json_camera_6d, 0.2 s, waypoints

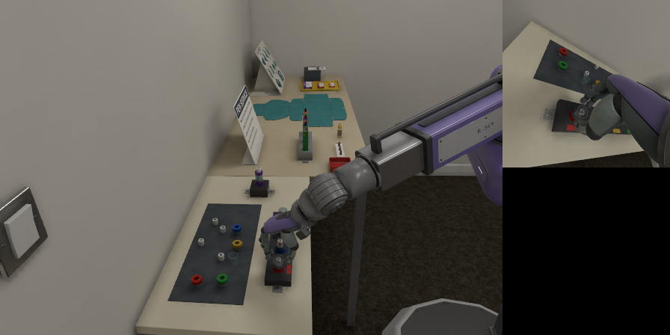R 64 215 919, 4 89 45, -86 -20 47, 31, tips 15 22 121, 23 69 123, 7 68 123, -8 28 66, -17 31 57. Base. Camera 671, -6 -89 -46
{"arm": {"position": [0.064, 0.215, 0.919], "rotation": [-0.511, 0.411, -0.755, -0.859, -0.198, 0.473], "gripper": 0.031, "thumb": [0.015, 0.022, 0.121], "index": [0.023, 0.069, 0.123], "middle": [0.007, 0.068, 0.123], "ring": [-0.008, 0.028, 0.066], "little": [-0.017, 0.031, 0.057]}, "base": [0.000, 0.000, 0.000]}

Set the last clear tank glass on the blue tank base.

{"arm": {"position": [0.056, 0.197, 0.913], "rotation": [-0.442, 0.426, -0.790, -0.896, -0.165, 0.412], "gripper": 0.041, "thumb": [0.015, 0.019, 0.121], "index": [0.023, 0.075, 0.123], "middle": [0.007, 0.075, 0.123], "ring": [-0.008, 0.029, 0.071], "little": [-0.018, 0.032, 0.068]}, "base": [0.000, 0.000, 0.000]}
